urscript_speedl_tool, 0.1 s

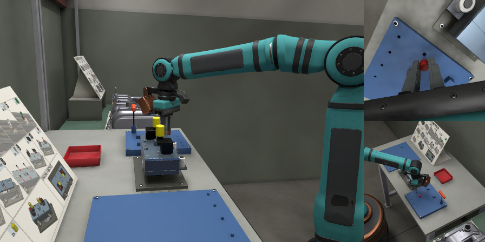R -47 283 1007, 0 100 0, -49 0 -87, 16. Camera 1241, 1 23 97, 100 -3 0

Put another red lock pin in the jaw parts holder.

speedl(in_tool([0.000, 0.003, 0.022, 0.00, 0.00, 0.00]), a=5)
rq_move(255)
